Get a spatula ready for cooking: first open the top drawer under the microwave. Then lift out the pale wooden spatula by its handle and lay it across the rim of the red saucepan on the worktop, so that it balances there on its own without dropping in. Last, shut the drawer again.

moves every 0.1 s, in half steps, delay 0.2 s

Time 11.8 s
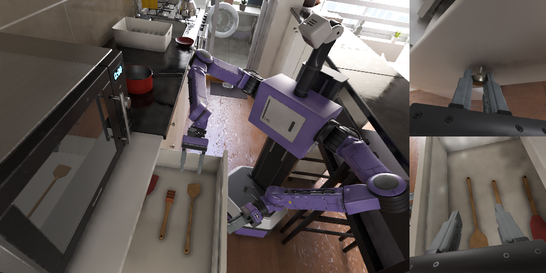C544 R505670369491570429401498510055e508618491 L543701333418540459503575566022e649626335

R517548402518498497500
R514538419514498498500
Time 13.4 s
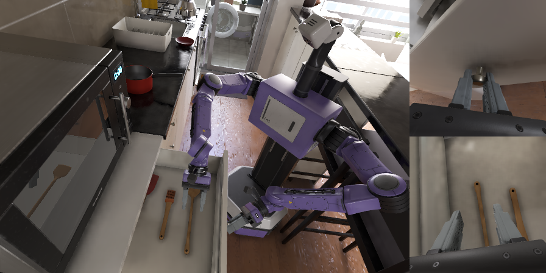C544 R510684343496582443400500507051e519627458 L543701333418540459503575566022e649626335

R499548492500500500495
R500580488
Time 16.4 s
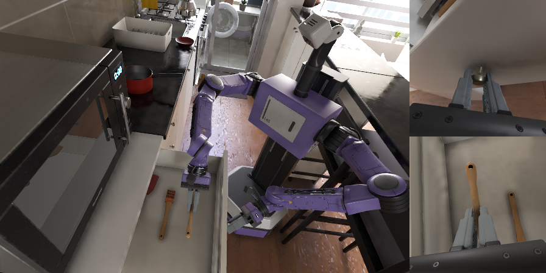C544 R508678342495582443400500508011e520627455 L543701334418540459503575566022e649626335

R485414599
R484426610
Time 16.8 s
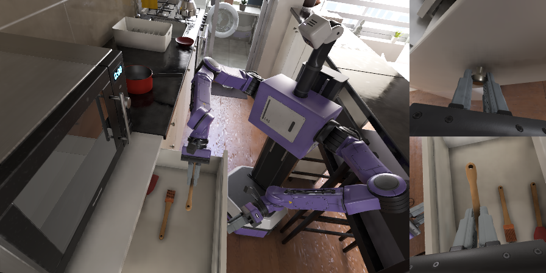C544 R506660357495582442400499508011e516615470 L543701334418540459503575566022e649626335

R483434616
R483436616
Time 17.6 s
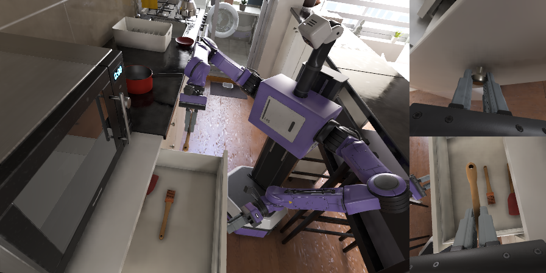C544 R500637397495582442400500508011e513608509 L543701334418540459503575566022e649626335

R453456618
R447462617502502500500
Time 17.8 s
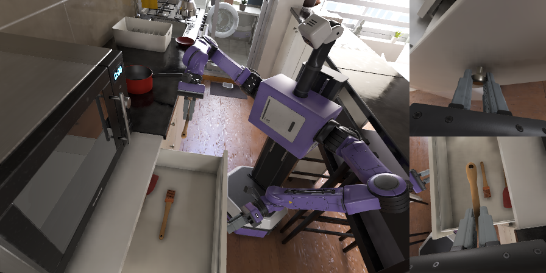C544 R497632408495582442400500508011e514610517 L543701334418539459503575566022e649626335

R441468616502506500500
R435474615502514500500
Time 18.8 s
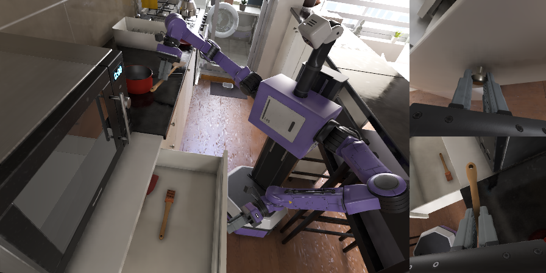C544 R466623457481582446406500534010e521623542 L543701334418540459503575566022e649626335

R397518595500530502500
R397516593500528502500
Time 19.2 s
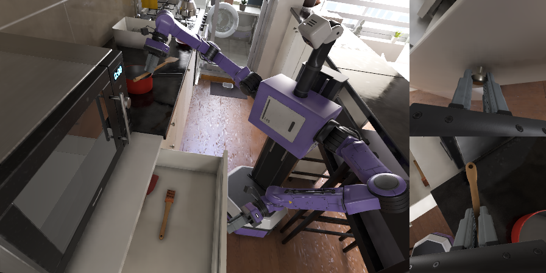C544 R449626473472582450413500550010e521625544 L543701334418539459503575566022e650626335

R401518590502528500500
R413516580502526502500
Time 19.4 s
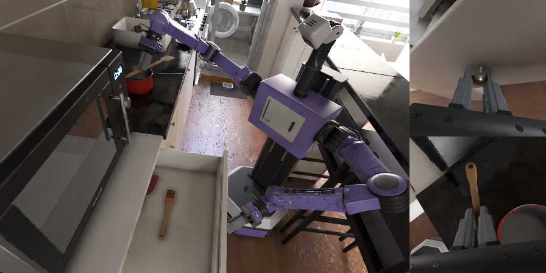C544 R440627481468582452418500557010e521625543 L543701334418539459503575566022e650626335

R431512565500520502500
R454508543500514502500
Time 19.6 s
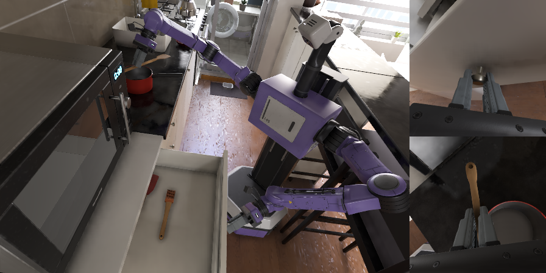C544 R431629489465582455422501563010e520624541 L543701334418539459503575566022e650626335

R475504524
R491502509502504502500
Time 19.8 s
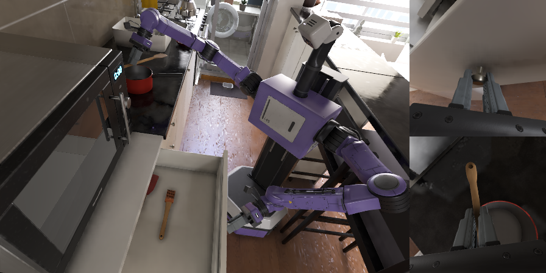C544 R425630495462582457426500567010e519622540 L543701334418539459503575566022e650626335

hold
hold
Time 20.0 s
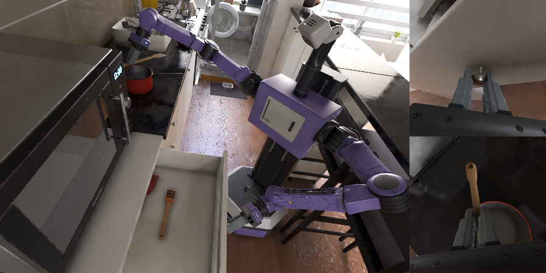C544 R423630496461582458428500569010e519622538 L543701334418540459503575566022e650626335

hold
hold
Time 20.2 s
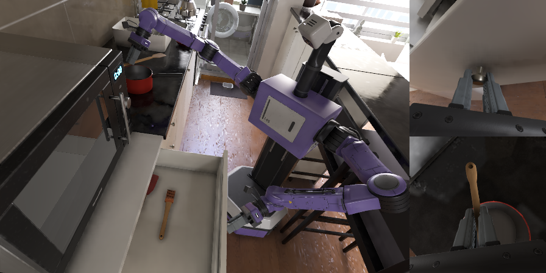C544 R423630497460582459428499569010e519622538 L543701334418539459503575566022e650626335

hold
hold
R500500500
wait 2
R500500502
hold
R498502502
R488518500
R473536498
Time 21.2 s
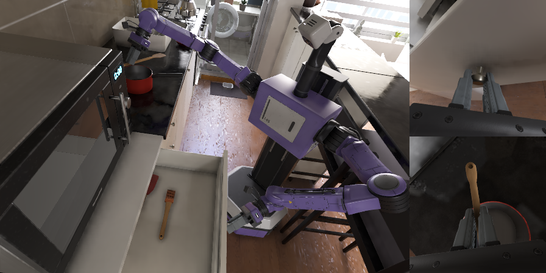C544 R423631497460582459428499569010e519622538 L543700334418539459503575566022e650626335

R465552497
R463556498498500500500
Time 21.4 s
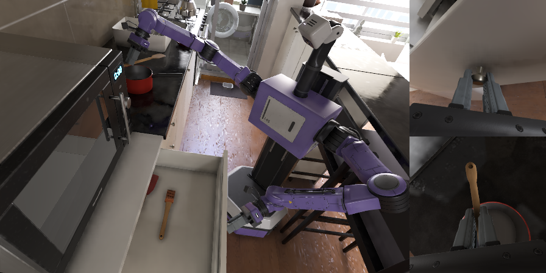C544 R421633496460582459428499569010e518622537 L543700334418539459503575566022e649626335

R473550498
R484542500
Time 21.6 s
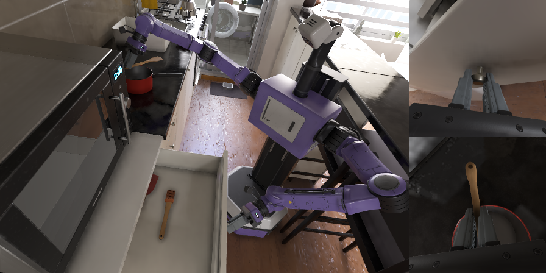C544 R419637496460582459428500569010e517622536 L543700334418539459503575566022e650626335

R492534501500500500500
R498528502
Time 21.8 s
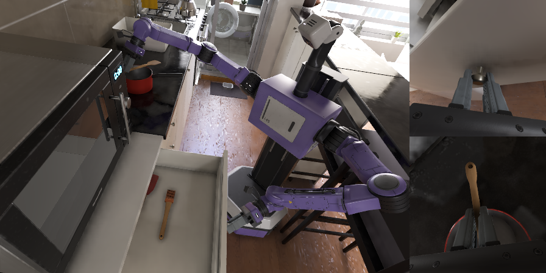C544 R416642496460582459428500569010e516623535 L543700334418539459503575566022e650626335

R500518500
hold
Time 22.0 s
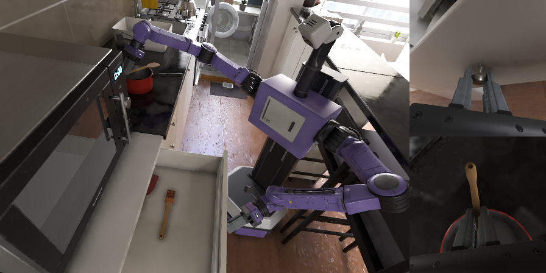C544 R416645496460582459428500569010e516625536 L543700334418539459503575566022e650626335

hold
R500500502
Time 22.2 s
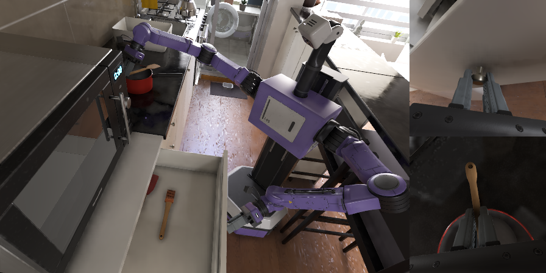C544 R416646496460582459428500569010e516625536 L543700334418539459503575566022e650626335

hold
R500500502500500500530
hold
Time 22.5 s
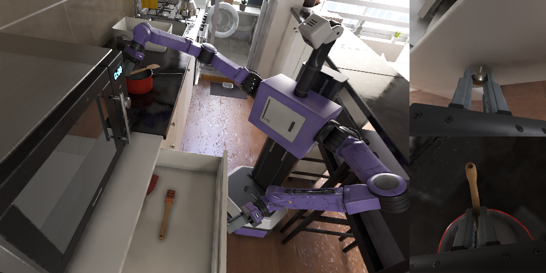C544 R416646496460582459428500569010e516626536 L543700334418539459503575566022e649626335

hold
hold
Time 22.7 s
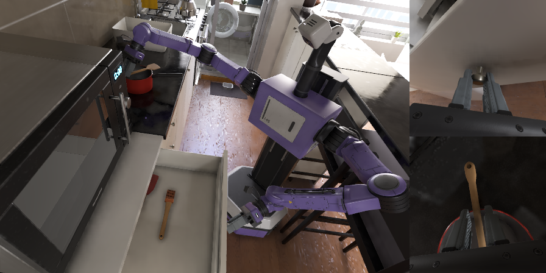C544 R416646496460582459428500569039e516626536 L543700334418539459503575566022e650626335

hold
hold
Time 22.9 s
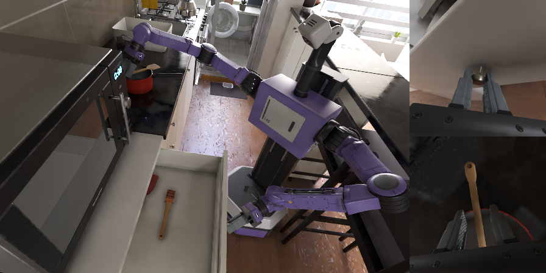C544 R416646496460582459428500569040e516626536 L543700334418539459503575566022e650626335

hold
R500498500
R500494500
R500476502
R503456504500500500506
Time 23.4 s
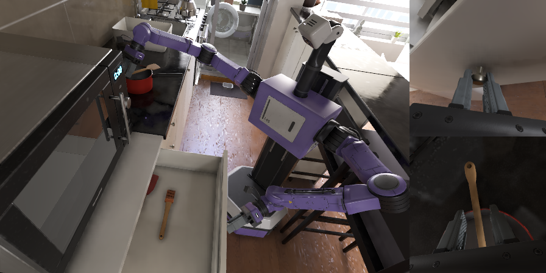C544 R416646496460582459428500569040e516625536 L543700334418539459503575566022e650626335

R507430509
R515414516500500500521
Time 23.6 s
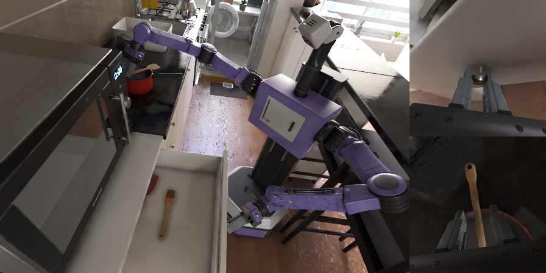C544 R416645496460582459428500569040e516625536 L543700334418539459503575566022e650626335

R524404525
R531404534500500500519
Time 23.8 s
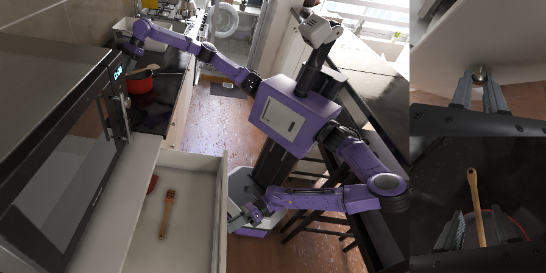C544 R416640496460582459428500569046e516623534 L543700334418539459503575566022e650626335

R539412541
R539422541500500500508
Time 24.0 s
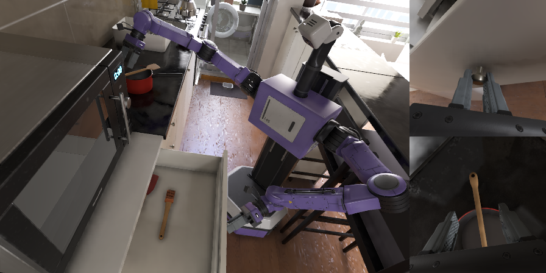C544 R418631498460582458428500569067e516619533 L543700334418539459503575566022e649626335

R532438536
R522456525
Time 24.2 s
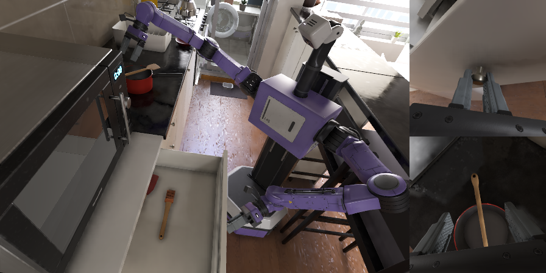C544 R421623502460582458428500569086e518616533 L543700334418539459503575566022e649626335

R512476514
hold
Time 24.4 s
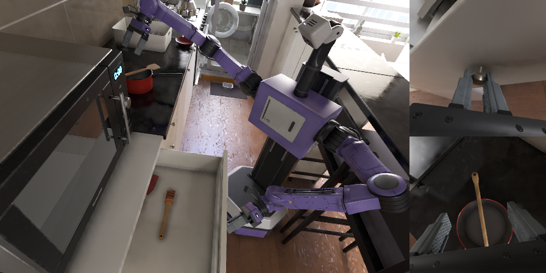C544 R424616505460581458428500569094e519613533 L543700334418539459503575566022e649626335

hold
hold
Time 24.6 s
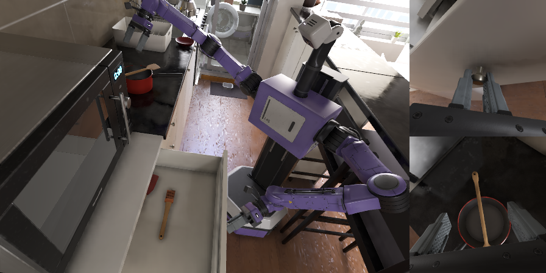C544 R426614506460582458428500569094e520612533 L543700334418539459503575566022e649626335

L481500505
L457500507
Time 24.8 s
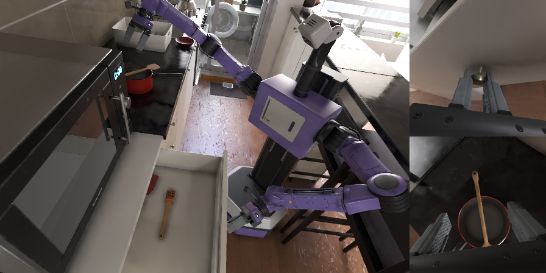C544 R426613507460582458428500569094e520612533 L543700334418539459503575566022e649626335

L426500507
L406500508
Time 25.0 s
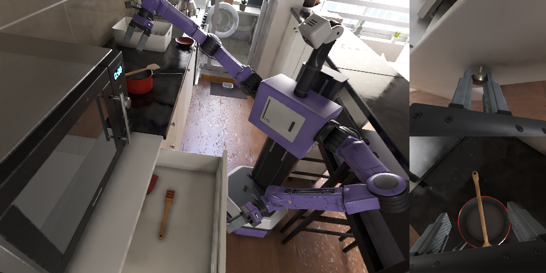C544 R426613507460582458428500569094e520612533 L541700334418539459503575566022e649626335

L392500509
L386500509
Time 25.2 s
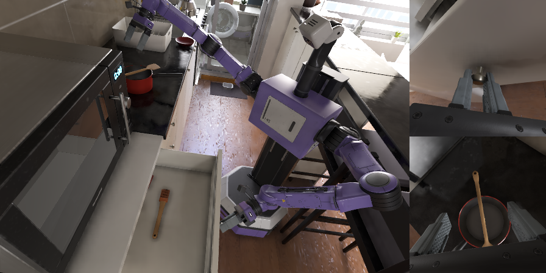C544 R426613507460582458428500569094e520612533 L535700334418540459503575566022e643626336

L382502510
L382502508
